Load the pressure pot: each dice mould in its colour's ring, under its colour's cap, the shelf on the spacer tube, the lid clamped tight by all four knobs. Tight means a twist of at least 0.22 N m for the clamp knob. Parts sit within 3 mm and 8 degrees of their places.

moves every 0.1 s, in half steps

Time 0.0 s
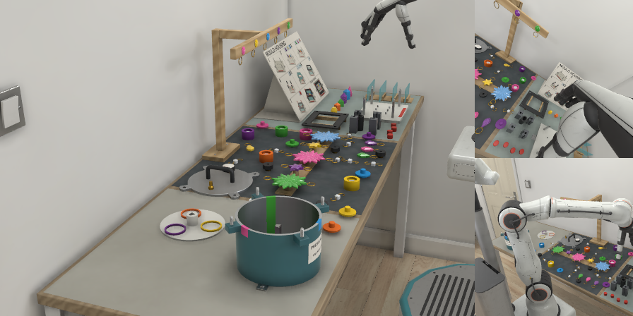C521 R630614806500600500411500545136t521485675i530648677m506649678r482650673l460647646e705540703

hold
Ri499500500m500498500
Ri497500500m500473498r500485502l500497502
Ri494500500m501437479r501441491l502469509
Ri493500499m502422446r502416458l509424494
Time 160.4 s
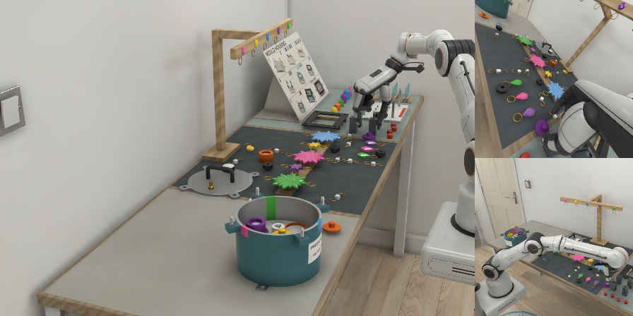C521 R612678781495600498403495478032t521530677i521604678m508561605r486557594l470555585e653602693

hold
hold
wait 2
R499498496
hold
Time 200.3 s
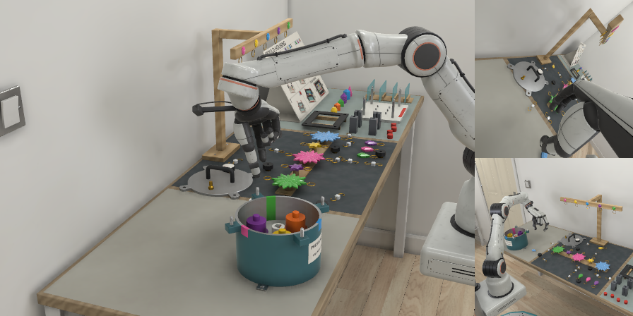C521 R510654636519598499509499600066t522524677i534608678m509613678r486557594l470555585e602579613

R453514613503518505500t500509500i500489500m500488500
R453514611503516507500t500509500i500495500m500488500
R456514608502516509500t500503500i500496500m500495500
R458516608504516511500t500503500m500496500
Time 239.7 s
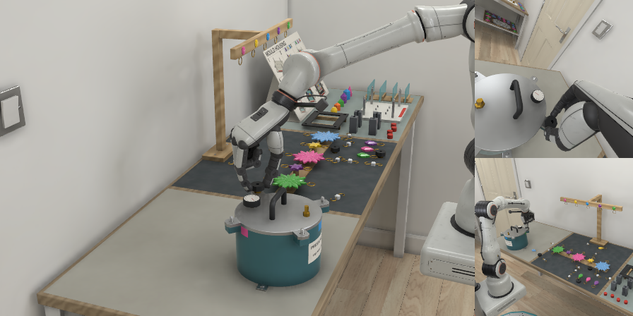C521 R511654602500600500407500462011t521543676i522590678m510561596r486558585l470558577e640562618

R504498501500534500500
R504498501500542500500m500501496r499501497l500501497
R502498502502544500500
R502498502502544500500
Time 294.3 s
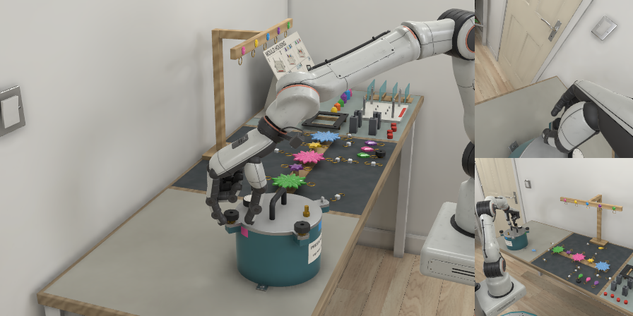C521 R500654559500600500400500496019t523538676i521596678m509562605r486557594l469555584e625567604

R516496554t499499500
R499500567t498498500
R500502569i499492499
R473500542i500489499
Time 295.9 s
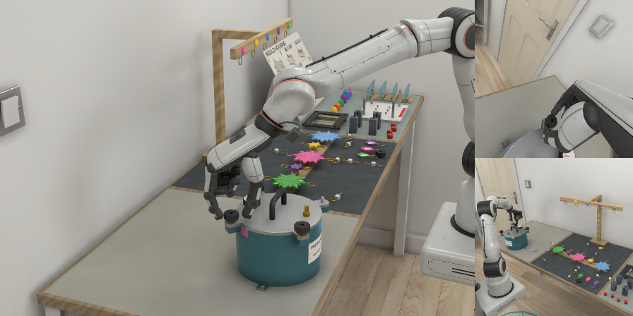C521 R497654565500600499400500492021t522537677i521597678m509562605r486557594l469555584e625567606

R495500503500462498500
R500498502500452500500i500499500
R500496502500452502500
R502498502498452502500
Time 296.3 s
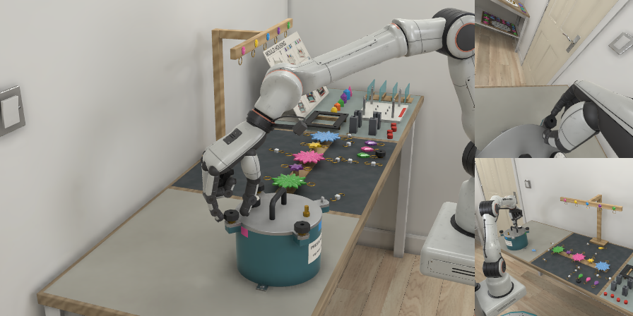C521 R496654565501600501409501459020t521537676i521596678m509562605r486557594l469555584e622568608

R502498502498450500500
R500496500498458502500
hold
R502496500498496500500
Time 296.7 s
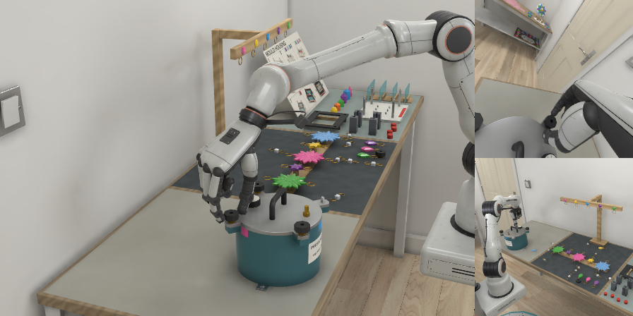C521 R496654565500600500421500439020t521537676i521596678m509562605r486557594l469555584e619569610

hold
hold
Rt500504500i500495500
hold
Rt500504500i500494500
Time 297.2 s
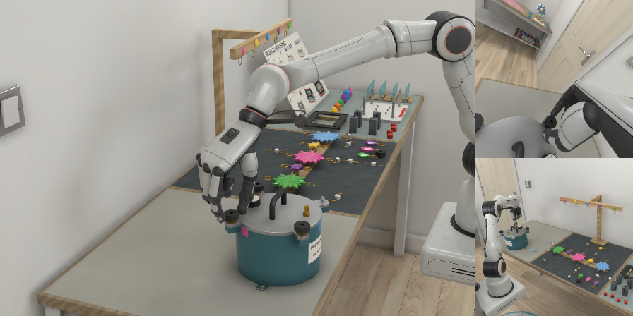C521 R496654565500600500421500439018t521539676i521594678m509562605r486557594l469555584e619569610

Rt500504500i500499500
Rt500504500
Rt500499500i500497499
Rt501509498i502486497m500500498r500500498l501501499
Rt502520494i504476493m500499495r500500496l501501496
Rt503529490i505468489r500500496
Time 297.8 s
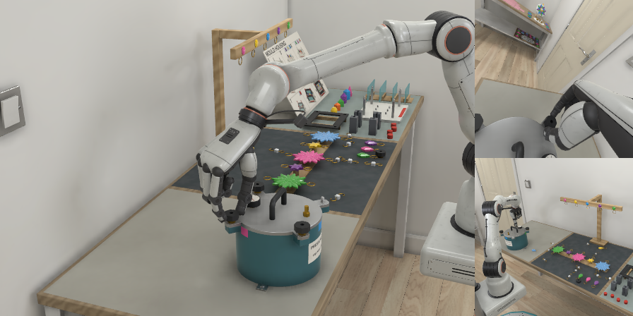C521 R496654565500600500421500439012t522543676i522590678m509562603r486557592l470556583e618569610

Ri504471489m500500495r500500496l501501496
Rt502527491i504471490m500500495r500500496l501501497
R504498503t502525492i505472491r500501496l501501497
Ri505473491m500500496r500501496l500501497
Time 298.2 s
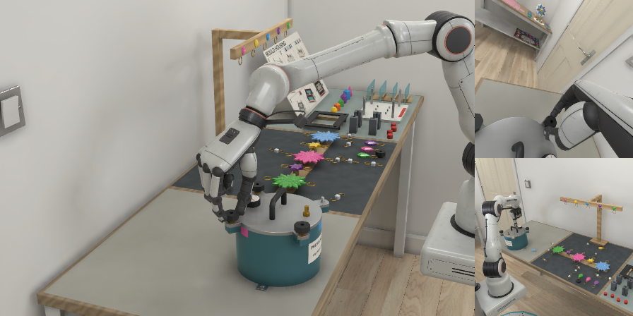C521 R496654565500600500421500439011t522544676i521590678m509561597r486557587l470557578e619569610

Rt502523492i505474491m500500496r500501496l500501497
R504500501500508500500t501521494i503476492m500500496r500501496l500501497
R504500501500528498500t501520494i503477492m500500496r500501496l500501497
R504500501500544498500m500501496r500501497l500501497
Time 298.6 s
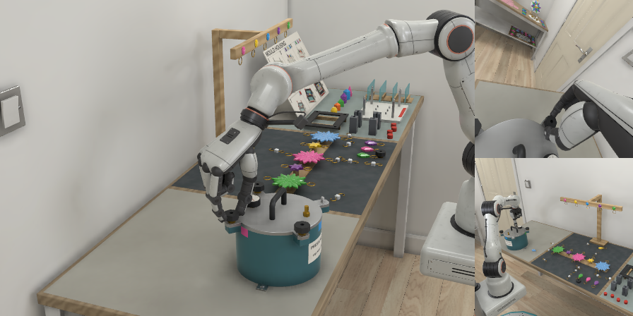C521 R496654565501600499415500447011t520544676i522590678m509561593r486559582l469559574e620569610

R504500503502548500500i503478493r500501497
R504500503502548500500t506520494m500502498r499502498
R504500503502548500500
R503500505502550500500
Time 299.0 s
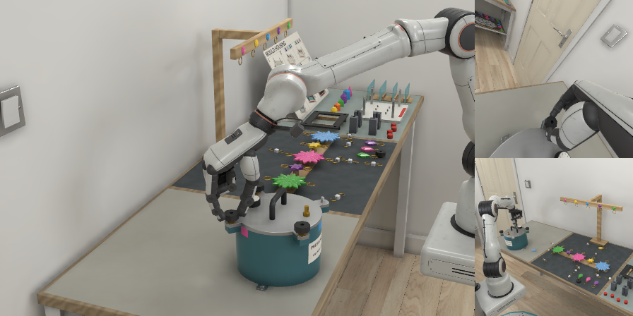C521 R496654565501600499402501479011t517544676i523590678m509563589r486560580l469559572e624567607

R504500503502554500500t509520494r500501499
R504500503502560500500
R503498505504564499500t512520495
R503498505504572499500t514520495
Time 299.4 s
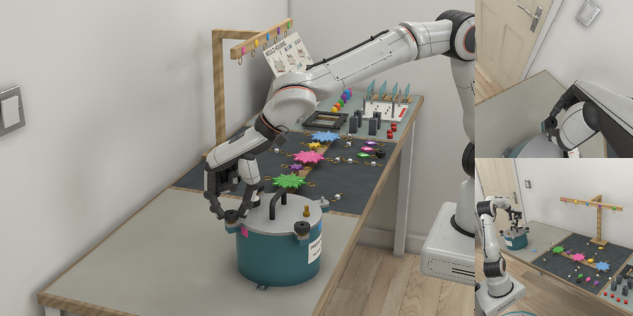C521 R496654565500600498402501521011t514544675i523590678m509564589r486561579l469559572e623568603

R503498505502582498500
R503498505502588498500t516520495i501480494
R505498503504588499500
R503498496502564498500t518519495i501483495
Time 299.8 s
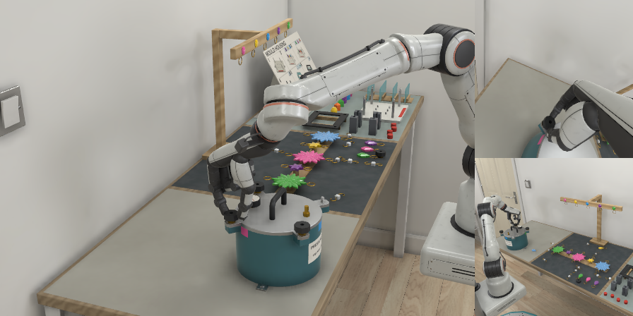C521 R497654566500600499432501574010t514544676i522587678m510564589r486561579l469559572e613575594

R499500494502528498500t509516496
Rt511514497i502486496
Rt512513497
Rt513512498i502487496
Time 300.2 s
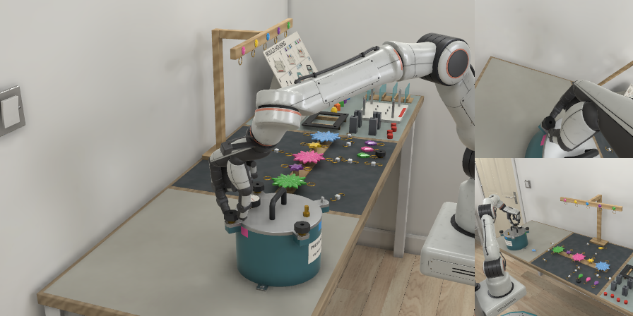C521 R496654566500600500441500581010t510544675i523587678m510564589r486561579l469559572e610578592

Ri501488496
Rt514511498
hold
Rt514512498
Rt514513497i502486496
Rt507506499i501493498
Rt500499500i500501500
R501498496
R501498496t501498500i499501500
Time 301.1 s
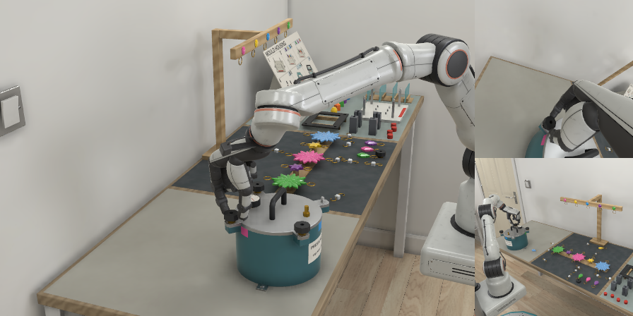C521 R496654566500600500441500581012t508543675i522590678m510564589r486561579l469559572e610578592

Rt502497500i500501500
Rt502496500i500502500
Rt507490501i500509500m500500503r500499502l500499502
Rt508486501i499517499m500498510r500497509l501497508
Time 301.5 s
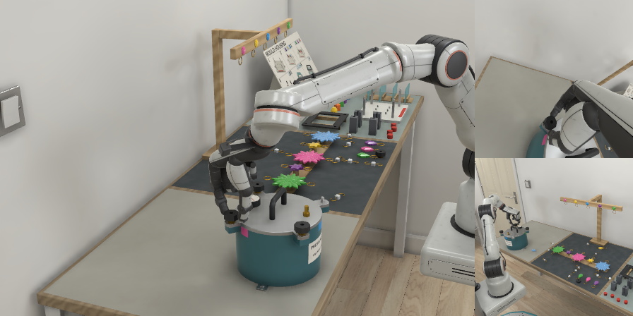C521 R496654565500600500442500581019t511538675i522593678m510564590r486561580l469559572e610579591

Rt508488501i499515500m499499509r500498507l501498505
Rt505493501i499508500m499500509l501498508
Rt503498501i500501501m499500507r500498505l501499506
Rt502499500m500499506
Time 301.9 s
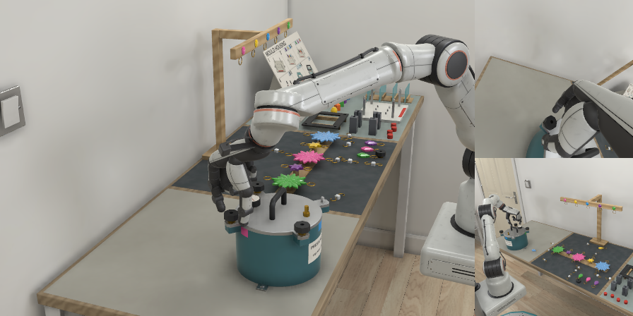C521 R496654565500600500442500581037t520526677i521607678m509562601r486558588l469556582e610579591

Rm500500503r500498504
Rt501500500m500500502r500500503
R502482500l500500501
R504456503r500501502
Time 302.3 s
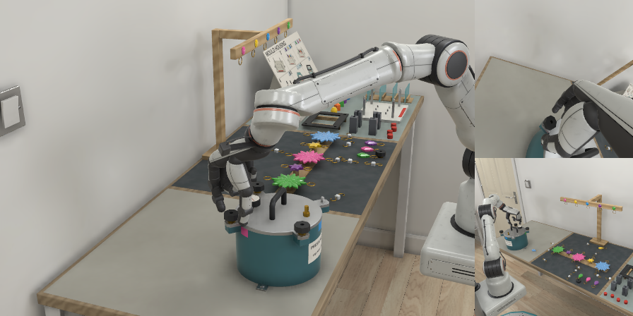C521 R496653565500600500442500581037t521526677i521607678m509562605r486556593l470556584e610579591

R509444516500496498500
R517450536501490494500
R530462565502482488500
R544476594505474483500
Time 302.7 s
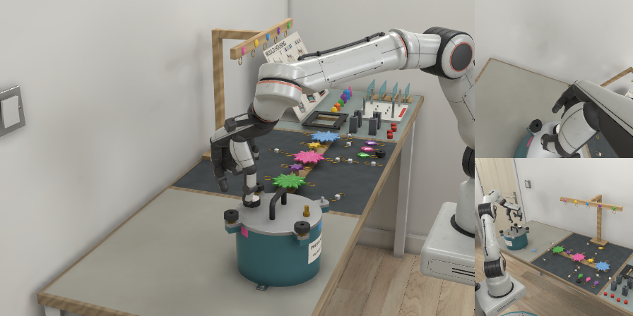C521 R500643573505600501436502577037t521526677i521607678m509562605r486557594l470556585e614574596

R555486611504470482500
R559494614504470482500
R565502613503470484500
R570510610501472486500
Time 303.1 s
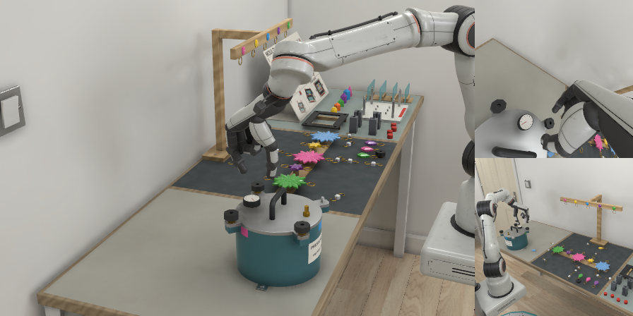C521 R512642597517598506420510560037t521526677i521607678m509562605r486557594l470556585e629565609

R571512606498476487500
R573514604498478487500
R575514605498480489500
R577516607498484491500
